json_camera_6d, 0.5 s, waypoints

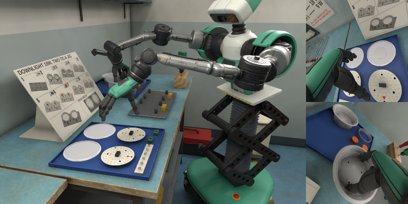R -182 -105 1235, -1 94 35, 22 -34 91, 83, tips 18 12 126, 22 111 122, 4 110 125, -10 40 66, -21 39 59. L -114 40 806, 0 93 36, 97 -10 24, 96, tips 15 12 123, 21 -106 124, 4 -106 125, -13 -107 122, -28 -104 102. Base. Camera 1229, 0 -93 -36
{"right": {"position": [-0.182, -0.105, 1.235], "rotation": [-0.975, -0.083, 0.207, 0.223, -0.338, 0.914], "gripper": 0.083, "thumb": [0.018, 0.012, 0.126], "index": [0.022, 0.111, 0.122], "middle": [0.004, 0.110, 0.125], "ring": [-0.010, 0.040, 0.066], "little": [-0.021, 0.039, 0.059]}, "left": {"position": [-0.114, 0.040, 0.806], "rotation": [-0.258, -0.351, 0.900, 0.966, -0.097, 0.239], "gripper": 0.096, "thumb": [0.015, 0.012, 0.123], "index": [0.021, -0.106, 0.124], "middle": [0.004, -0.106, 0.125], "ring": [-0.013, -0.107, 0.122], "little": [-0.028, -0.104, 0.102]}, "base": [0.000, 0.000, 0.000]}

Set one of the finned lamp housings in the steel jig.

{"right": {"position": [-0.147, -0.094, 1.201], "rotation": [-0.819, -0.193, 0.541, 0.574, -0.270, 0.773], "gripper": 0.096, "thumb": [0.019, -0.008, 0.124], "index": [0.023, 0.116, 0.120], "middle": [0.003, 0.125, 0.120], "ring": [-0.010, 0.041, 0.066], "little": [-0.021, 0.039, 0.060]}, "left": {"position": [-0.114, 0.040, 0.806], "rotation": [-0.258, -0.351, 0.900, 0.966, -0.097, 0.239], "gripper": 0.096, "thumb": [0.015, 0.012, 0.123], "index": [0.021, -0.106, 0.124], "middle": [0.004, -0.106, 0.125], "ring": [-0.013, -0.107, 0.122], "little": [-0.028, -0.104, 0.102]}, "base": [0.000, 0.000, 0.000]}
